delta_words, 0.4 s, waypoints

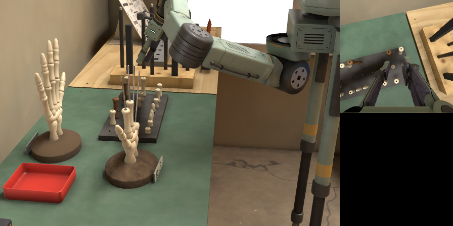R -88 512 1653, -43 89 16, 35 0 94, 31. Base. Camera 1491, 0 40 92, 100 -1 0

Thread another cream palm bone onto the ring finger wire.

R down 53 away 37 cw 1 B500500500
